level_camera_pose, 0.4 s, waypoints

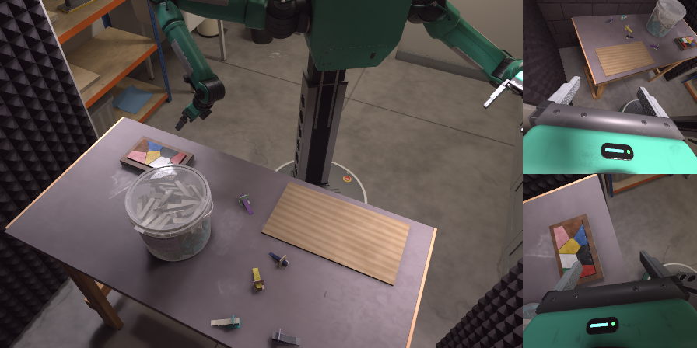R -259 985 1119, -48 82 31, 55 1 84, 110. L 698 763 878, -65 63 -44, -59 -5 80, 110. Base. Camera 1149, 0 76 65, 100 0 0
R435746530452582531555501584110 L675691470435563456441495580110 B500500500

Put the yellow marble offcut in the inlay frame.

R436746530452582531555500584110 L674691470
